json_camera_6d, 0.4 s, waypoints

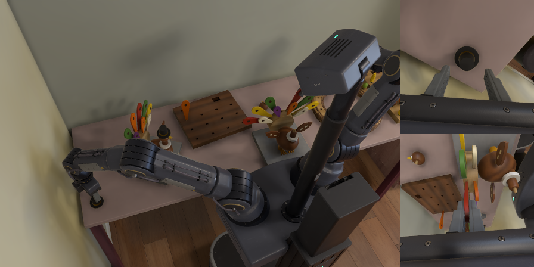R 401 -165 1458, -51 63 59, 28 77 -58, 6. L -409 227 1394, 1 61 79, 71 56 -43, 56. Base. Camera 1318, 0 -61 -79
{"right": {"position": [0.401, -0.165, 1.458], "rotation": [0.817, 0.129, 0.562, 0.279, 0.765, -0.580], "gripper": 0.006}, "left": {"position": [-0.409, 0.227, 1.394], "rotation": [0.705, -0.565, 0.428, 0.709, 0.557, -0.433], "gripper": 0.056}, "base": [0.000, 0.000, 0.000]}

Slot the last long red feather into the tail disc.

{"right": {"position": [0.395, -0.155, 1.467], "rotation": [0.819, 0.127, 0.559, 0.279, 0.764, -0.581], "gripper": 0.000}, "left": {"position": [-0.409, 0.227, 1.394], "rotation": [0.705, -0.565, 0.428, 0.709, 0.557, -0.433], "gripper": 0.056}, "base": [0.000, 0.000, 0.000]}
